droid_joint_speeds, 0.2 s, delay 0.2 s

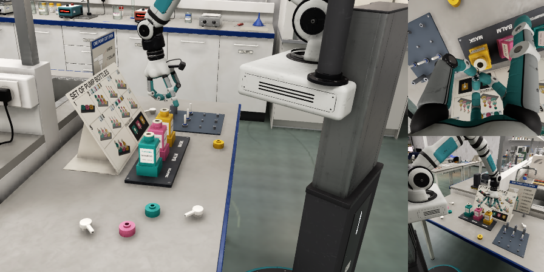R joints -11 46 97 -5 48 -35, 562 77 178, -17 -10 -98, 64 75 -19, 9, tips 0 -12 132, 96 -31 142, 7 10 132, -8 11 132, -98 -32 142. Torso joints 868. Base. Camera -357 1007 633, 56 -71 -42, -77 -63 4

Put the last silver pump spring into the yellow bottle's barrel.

[0.00, -0.01, 0.01, 0.00, -0.01, 0.00, 1.00, 0.000, 0.000, 0.000, 0.000, 0.000, 0.000, 0.000, 0.000, 0.000, 0.000, 0.000, 0.000, 0.000, 0.000, 0.000, 0.000, 0.000, 0.000, 0.00]
